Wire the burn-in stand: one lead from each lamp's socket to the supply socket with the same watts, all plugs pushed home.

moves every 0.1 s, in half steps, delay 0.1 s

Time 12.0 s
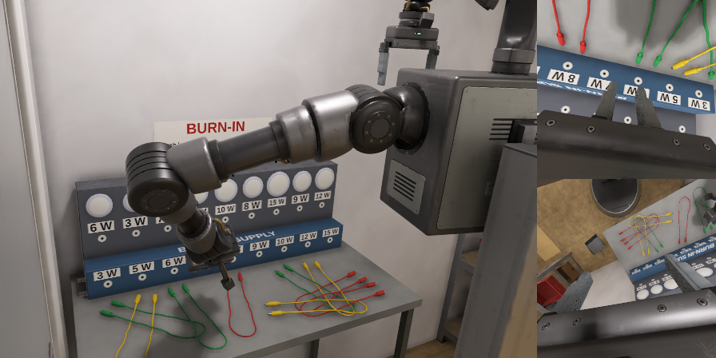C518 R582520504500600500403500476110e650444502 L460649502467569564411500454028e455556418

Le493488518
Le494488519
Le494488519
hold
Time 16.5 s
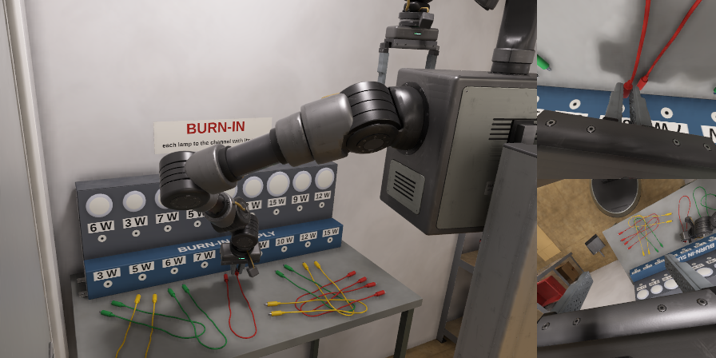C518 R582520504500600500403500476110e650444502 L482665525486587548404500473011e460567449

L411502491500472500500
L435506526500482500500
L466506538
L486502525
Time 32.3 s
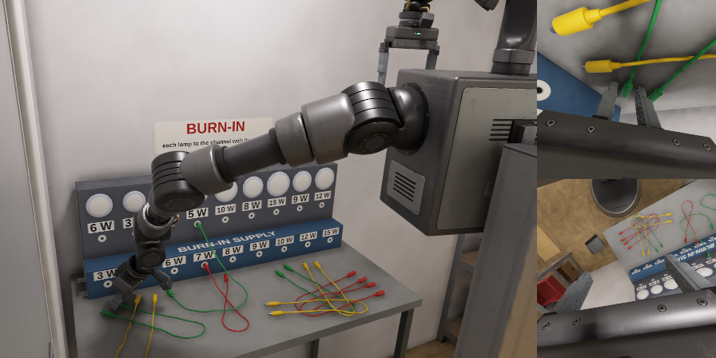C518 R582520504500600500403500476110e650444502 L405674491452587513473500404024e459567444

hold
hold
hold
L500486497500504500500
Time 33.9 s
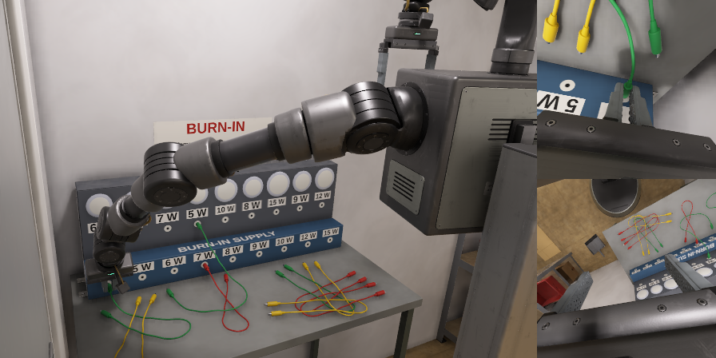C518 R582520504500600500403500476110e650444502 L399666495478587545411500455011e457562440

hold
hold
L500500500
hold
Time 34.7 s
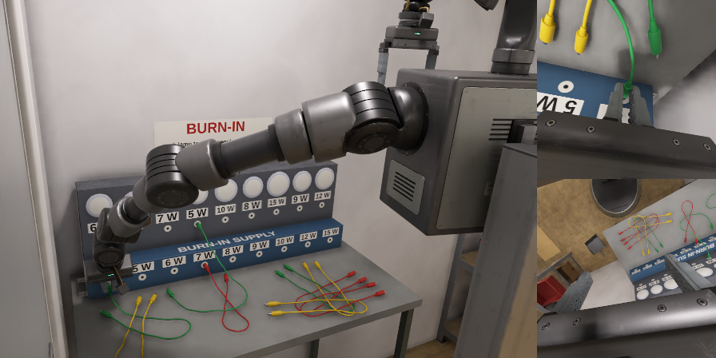C518 R582520504500600500403500476110e650444502 L399666495477587545411500455011e457563440

L489500523501500502500
L487500527502500503500
L487500527
hold
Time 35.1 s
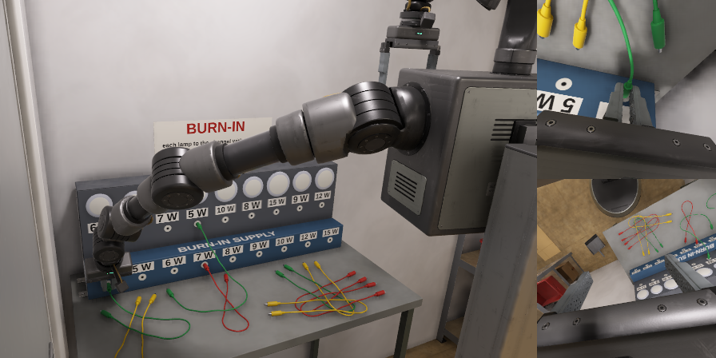C518 R582520503500600500403500476110e650444502 L398666498477587544411500455011e458565444

L491500519504500502500
hold
hold
R498502507 L497500510503500500500
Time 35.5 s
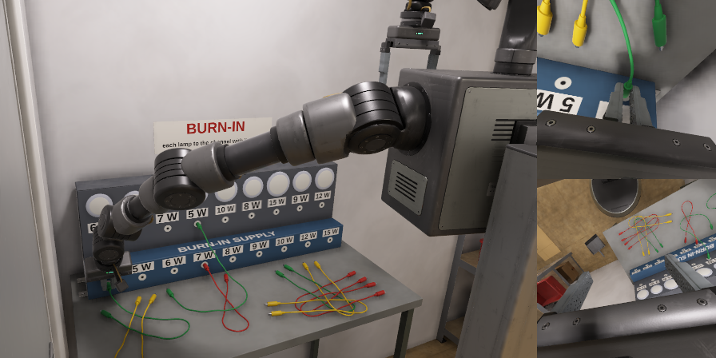C518 R583520503500600500403500476110e650444502 L397666498478587544411500455011e459566446

R498502507 L501500502500500500500
L502500499
hold
R500500500 L503500500
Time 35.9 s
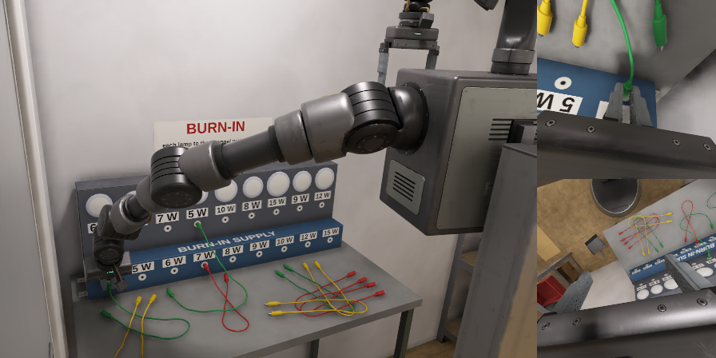C518 R582520504500600500403500477110e651444502 L397666498477587544411500455011e458565444

L503500500
hold
L503500500500500500517
hold
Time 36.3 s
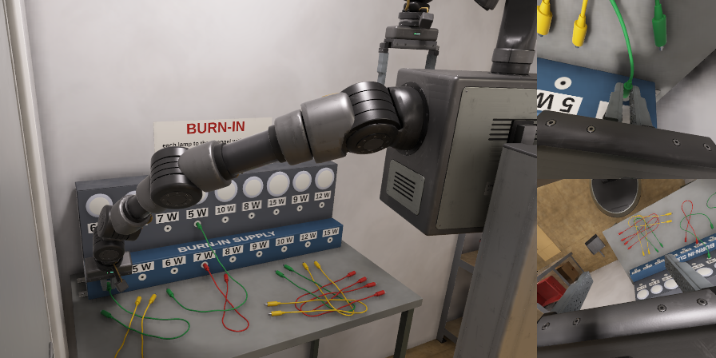C518 R582520504500600500403500476110e650444502 L397666498477587544411500454011e458565444

hold
hold
hold
hold
L500482497500502500500
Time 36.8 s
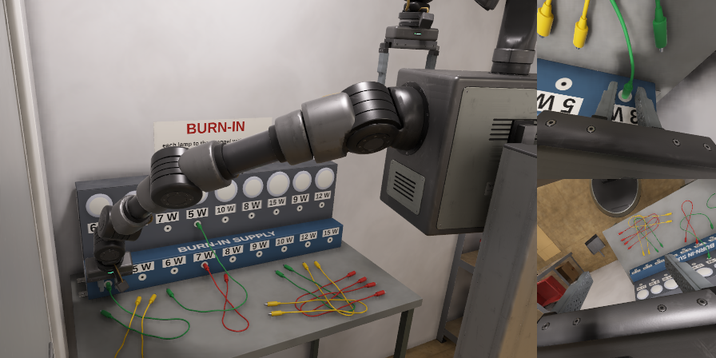C518 R582520504500600500403500476110e650444502 L398666498477587544411500454028e458565444

L504450492500504500500
L519426476500514500500
L545422460502532499500
L568458455502546499500
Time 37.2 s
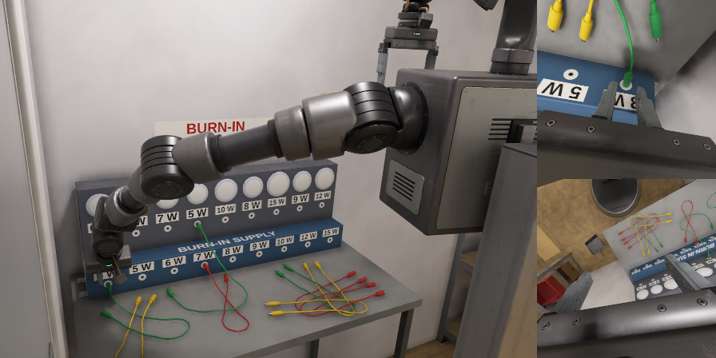C518 R582520504500600500403500476110e650444502 L400656495480587545408499460028e453551432

L590518464502552499500e495478469
L589564479500546500500e504518499
L562574494500530500500
L532556496500516500500
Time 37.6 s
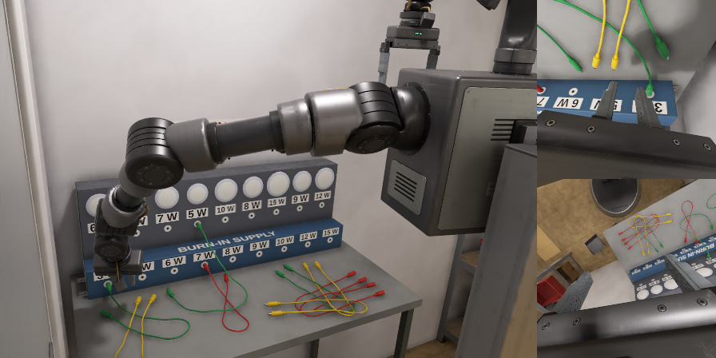C518 R582520503500600500403500476110e650444502 L415658489494587550401500489028e453549428

L514528499
hold
hold
hold
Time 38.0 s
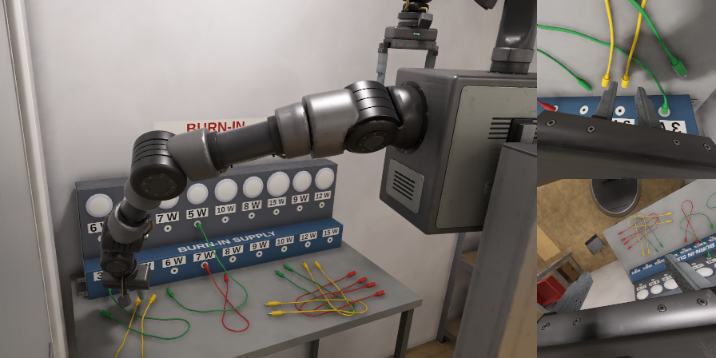C518 R582520504500600500403500476110e650444502 L419665488498587550400500496028e454554430

hold
hold
L500520517499496498500
L503538530500492500500
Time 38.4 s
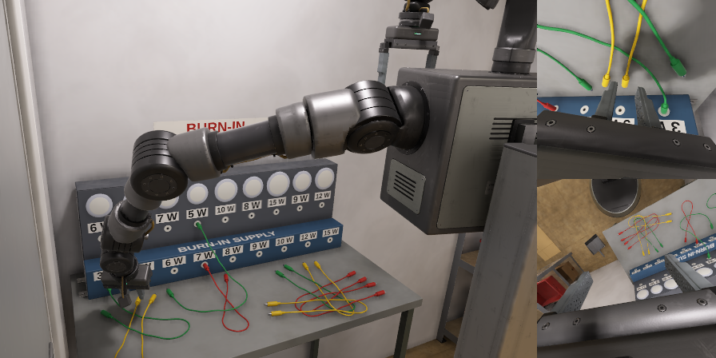C518 R582520504500600500403500476110e650444502 L418665488497587550400500496028e454555431

L504546536500492500500
L500540530500494500500
L499524518
hold
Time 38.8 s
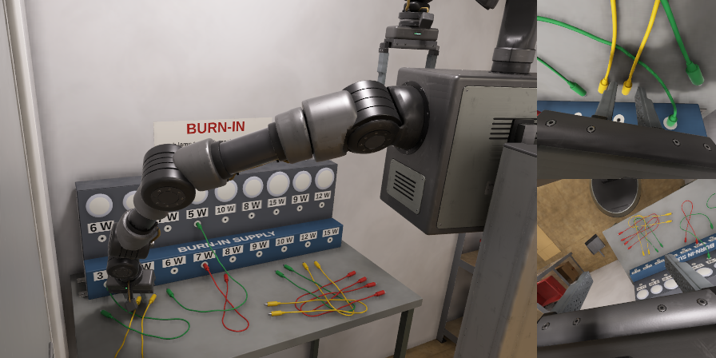C518 R582520504500600500403500476110e650444502 L419673494496587550400500491028e457563437

hold
hold
hold
L501500502
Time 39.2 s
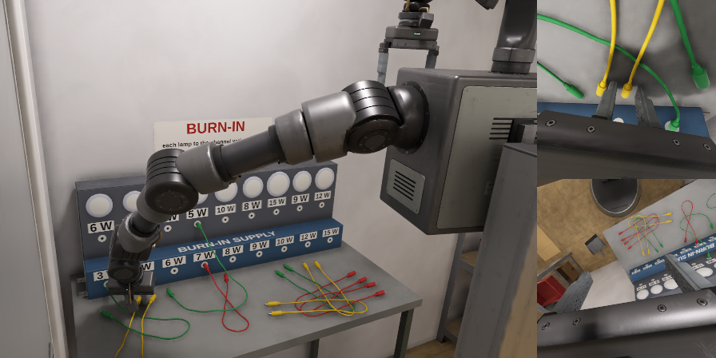C518 R582520504500600500403500476110e650444502 L419674495496587550400500491028e457564438

L501500502
hold
hold
hold
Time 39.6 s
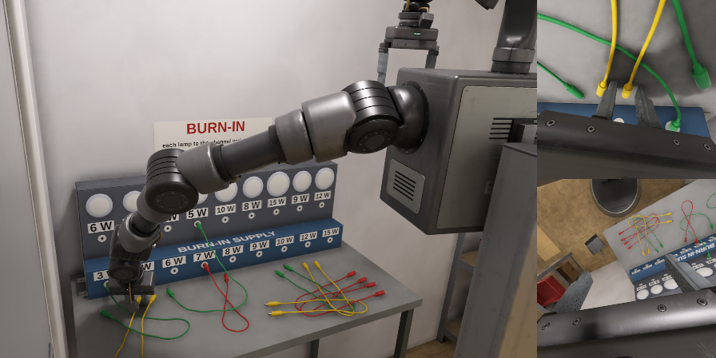C518 R582520504500600500403500476110e650444502 L419674495496587550400500491028e457564438

L500498497500500500472
hold
L500500500
hold
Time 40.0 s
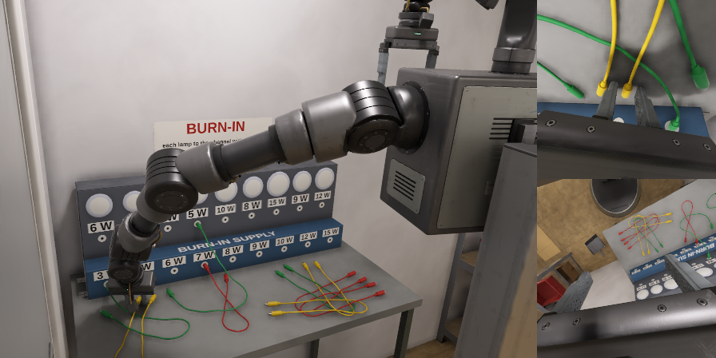C518 R582520504500600500403500476110e650444502 L419674495496587550400500491014e457564437

hold
hold
L502486499500498500500
L502458493
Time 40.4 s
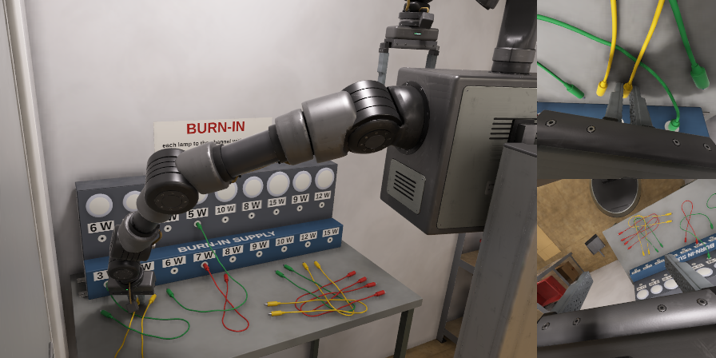C518 R582520504500600500403500476110e650444502 L419674495496587550400500491012e457564437

L498426487500492500500
L491402482500486500500
L478396484500480500500
L457396492500476500500
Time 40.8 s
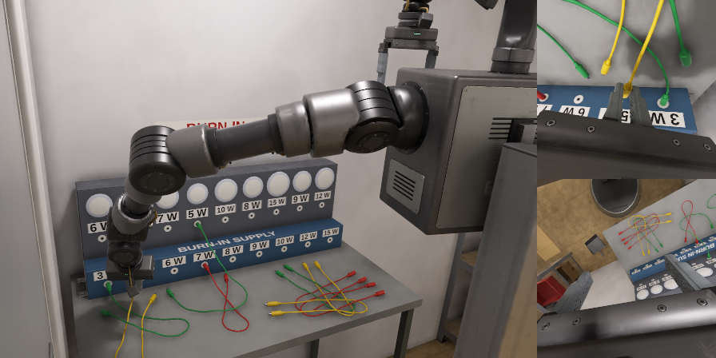C518 R582520504500600500403500476110e650444502 L418659492491587549401500483012e453552430

L438412506500472500500
L419428522500470500500
L416450542500472500500
L423468564500476500500
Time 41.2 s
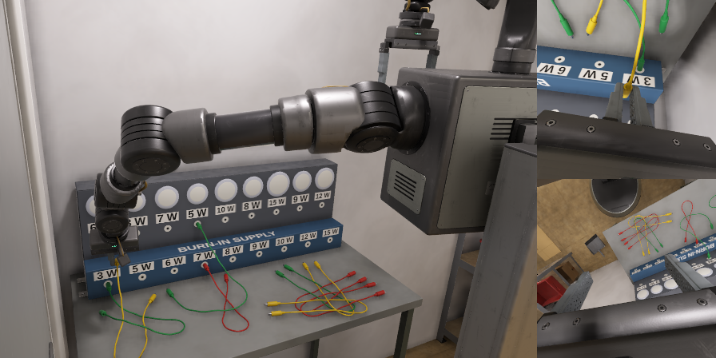C518 R582520504500600500403500476110e650444502 L404642494482587547406500465012e451542425

L436482575500482500500e505528591
L455492570500490500500
L472496553500494503500
L491500524
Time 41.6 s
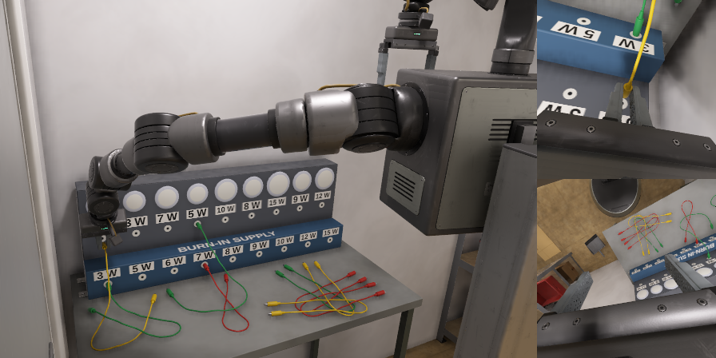C518 R582520504500600500403500476110e650444502 L392639509478587545411500455012e453548444

hold
L500498497
hold
hold
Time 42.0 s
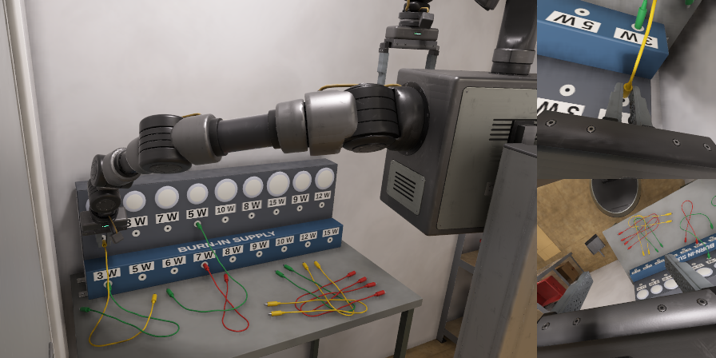C518 R582520504500600500403500476110e650444502 L392639509477587544411500454012e453548445

R501500502 L496498508
L493496515
L491498519
L488500521
